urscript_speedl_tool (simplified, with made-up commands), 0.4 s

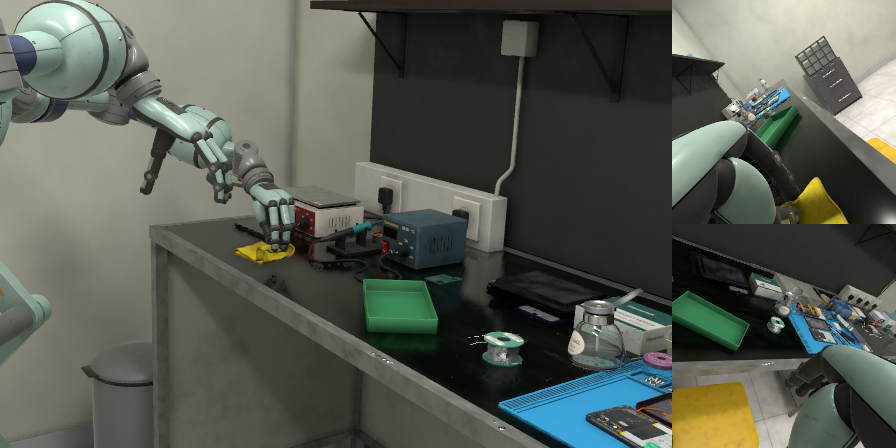R -206 233 1145, 0 100 0, 98 0 -20, 96, tips 15 -12 123, 21 106 124, 4 106 125, -13 107 122. L -101 421 1552, 19 93 -31, -52 37 77, 1, tips 15 -39 123, 24 -54 125, 7 -55 124, -10 -43 56. Camera 460, 1 23 97, 100 -4 0

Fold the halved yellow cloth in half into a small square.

right: speedl(in_tool([0.000, 0.000, 0.000, 0.00, 0.00, 0.00]), a=5)
right: rq_move(0)
right: set_thumb([0.000, 0.000, 0.000])
right: set_index([0.000, 0.000, 0.000])
right: set_middle([0.000, 0.000, 0.000])
right: set_ring([0.000, 0.000, 0.000])
left: speedl(in_tool([0.000, -0.065, -0.044, -0.17, -0.01, 0.00]), a=5)
left: rq_move(255)
left: set_thumb([0.000, 0.000, 0.000])
left: set_index([0.000, 0.000, 0.000])
left: set_middle([0.000, 0.000, 0.000])
left: set_ring([0.000, 0.000, 0.000])
